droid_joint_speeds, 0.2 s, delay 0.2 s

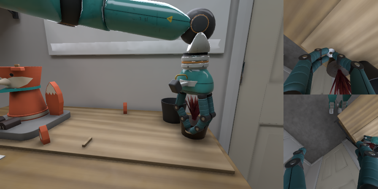R joints 127 58 -74 84 -58 111 152, 418 -135 408, 0 0 -100, 0 100 0, 126, tips 0 -75 146, 12 74 147, -12 74 147. L joints 91 62 -83 99 -89 76 138, 493 208 70, 7 0 -100, 14 99 1, 8, tips 0 13 146, 12 -13 147, -12 -12 147. Torso joints 480. Base. Head 46 13. Camera 173 67 227, 68 70 -22, 72 -70 0

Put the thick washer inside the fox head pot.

[-0.03, 0.00, -0.01, 0.00, 0.00, -0.01, -0.01, 0.00, 0.000, 0.000, 0.000, 0.000, 0.000, 0.000, 0.000, 0.000, 0.000, -0.03, 0.65, 0.12, 0.37, 0.20, 0.10, -0.27, 1.00, 0.000, 0.000, 0.000, 0.000, 0.000, 0.000, 0.000, 0.000, 0.000, 0.005, 0.000, 0.000, 0.00, 0.00, 0.00]
